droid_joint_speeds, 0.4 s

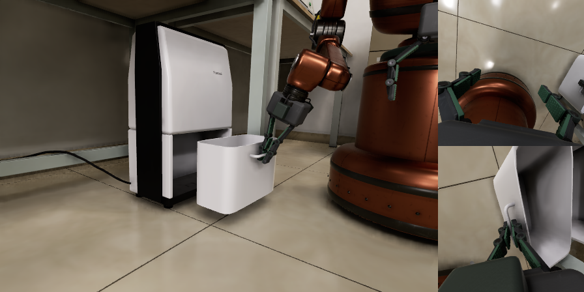R joints 0 11 -19 86 -17 -75 28, 360 -372 185, -1 -39 -92, -2 -92 39, 6. L joints 5 -5 -48 108 -14 -102 45, 353 -9 352, 0 0 -100, 0 -100 0, 138. Torso joints 121. Camera 1029 -54 335, -80 -58 -17, -59 81 3

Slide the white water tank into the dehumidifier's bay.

[-0.01, 0.07, 0.03, -0.05, -0.06, 0.04, -0.01, 1.00, 0.00, 0.00, 0.00, 0.00, 0.00, 0.00, 0.00, 0.00, 0.000]
